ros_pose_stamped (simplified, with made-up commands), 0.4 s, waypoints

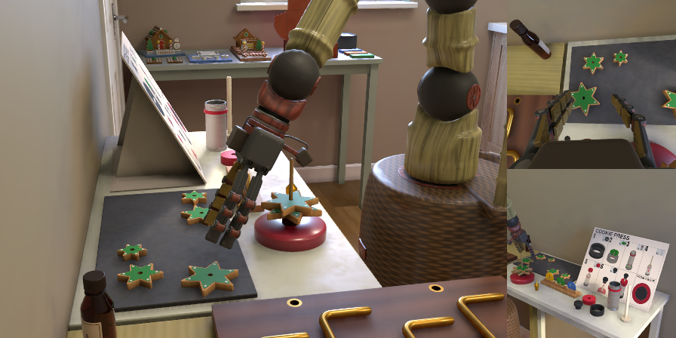R 550 329 96, 47 14 -87, 15 -99 -8, 85. Camera 563 1211 512, -8 -94 -34, -100 8 0
pose: {position: {x: 0.5495, y: 0.3285, z: 0.0963}, orientation: {x: -0.965, y: -0.061, z: -0.247, w: 0.057}}
gripper: {position: 0.0845}

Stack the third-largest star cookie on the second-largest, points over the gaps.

pose: {position: {x: 0.5614, y: 0.3602, z: 0.0563}, orientation: {x: -0.963, y: -0.073, z: -0.250, w: 0.063}}
